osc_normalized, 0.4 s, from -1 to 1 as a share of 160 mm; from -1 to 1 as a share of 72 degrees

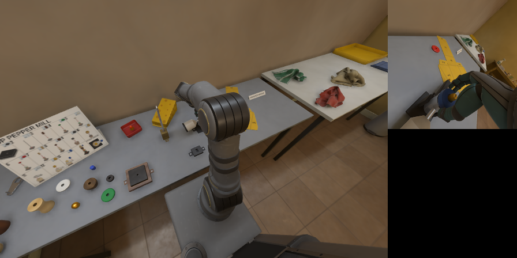R 453 -141 123, 0 0 -100, 5 -100 0, 47, tips 13 10 104, 20 69 106, 5 69 105. Base. Head -26 52. Camera 7 125 638, 56 -27 -79, -44 -90 0

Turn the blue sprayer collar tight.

[-0.006, 0.003, 0.002, 0.005, 0.010, 0.527, -0.17, 0.000, 0.000, 0.000, 0.000, 0.000, 0.000, 0.000, 0.000, 0.000, 0.000, 0.000, 0.000, 0.000, 0.000]
